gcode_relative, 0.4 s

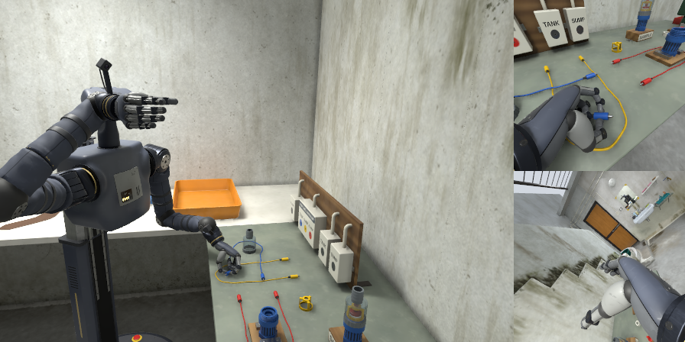R 478 -276 685, 94 33 1, 33 -94 2, 96, tips 15 -12 123, 21 106 124, 4 106 125, -13 107 122, -28 104 102. L 450 125 -3, 16 -53 -84, -96 -29 0, 0, tips 16 -34 106, 26 -55 107, 6 -44 68, -10 -40 61, -21 -40 55. Base. Camera 926 -943 748, -32 91 -27, 94 33 2

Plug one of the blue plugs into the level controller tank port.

T2 M100 (thumb) 0.7 -1.8 -0.1
T2 M100 (middle) 0.0 -0.6 -5.2
T2 M100 (ring) 0.1 -0.9 -2.7
T2 M100 (little) -0.8 -1.1 -3.7
